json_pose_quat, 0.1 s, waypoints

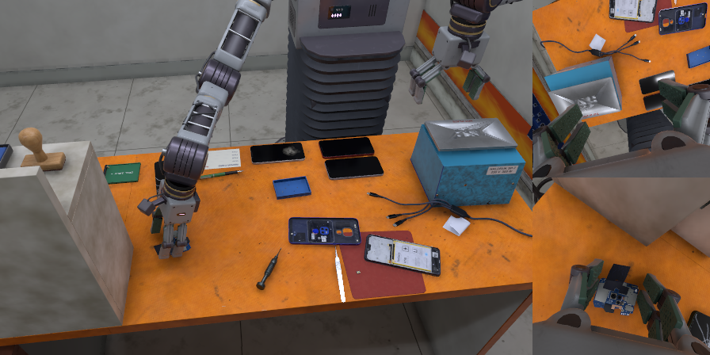R 714 -560 23, 11 -33 -94, -95 -31 -1, 67. L 581 73 269, 0 0 -100, 0 -100 0, 112. Camera 1297 -386 779, -71 7 -71, 11 99 -1
{"right": {"position": [0.714, -0.560, 0.023], "rotation": [0.101, 0.797, -0.578, 0.145], "gripper": 0.067}, "left": {"position": [0.581, 0.073, 0.269], "rotation": [0.001, -1.000, -0.001, 0.001], "gripper": 0.112}}

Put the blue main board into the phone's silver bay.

{"right": {"position": [0.715, -0.561, 0.038], "rotation": [0.100, 0.796, -0.578, 0.148], "gripper": 0.064}, "left": {"position": [0.581, 0.074, 0.269], "rotation": [0.000, -1.000, -0.001, 0.000]}}
